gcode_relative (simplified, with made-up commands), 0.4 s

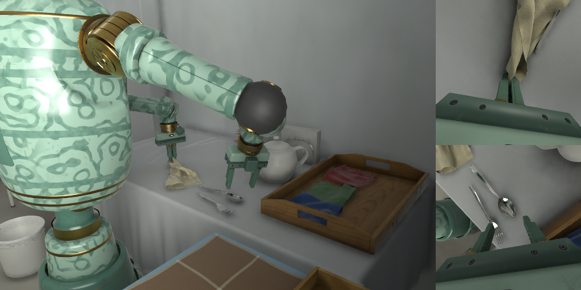R 370 -280 72, 5 32 -95, 85 -51 -13, 62. L 462 146 17, -2 -5 -100, -92 40 -1, 4. Base. Camera -332 -884 495, 68 66 -31, 69 -72 -5

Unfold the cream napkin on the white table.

T1 G91 G1 X-5.6 Y32.8 Z3.5 A-2.3 B-1.2 C1.7 S67.7
T2 G91 G1 X0.0 Y0.0 Z0.0 A0.0 B0.0 C0.0 S4.4
